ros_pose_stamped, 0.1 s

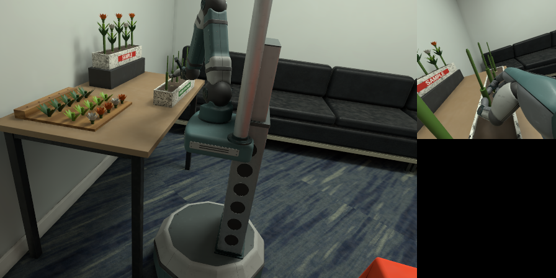R 379 -429 894, 84 -28 -47, -26 -96 9, 3, tips 18 34 106, 18 58 107, 7 44 67. Base. Camera -68 1117 1281, 11 -90 -43, -98 -18 11
pose: {position: {x: 0.3786, y: -0.4289, z: 0.8943}, orientation: {x: 0.852, y: -0.091, z: 0.504, w: 0.109}}
gripper: {position: 0.0027}
thumb: {thumb_x: 0.0175, thumb_y: 0.0335, thumb_z: 0.1061}
index: {index_x: 0.0183, index_y: 0.0581, index_z: 0.1075}
middle: {middle_x: 0.0067, middle_y: 0.0443, middle_z: 0.0670}
base: {forward: 0.0000, left: 0.0000, turn_left: 0.000}

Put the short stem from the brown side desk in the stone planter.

pose: {position: {x: 0.3781, y: -0.4290, z: 0.8898}, orientation: {x: 0.853, y: -0.092, z: 0.503, w: 0.107}}
gripper: {position: 0.0000}
thumb: {thumb_x: 0.0176, thumb_y: 0.0344, thumb_z: 0.1050}
index: {index_x: 0.0184, index_y: 0.0551, index_z: 0.1064}
middle: {middle_x: 0.0066, middle_y: 0.0444, middle_z: 0.0670}
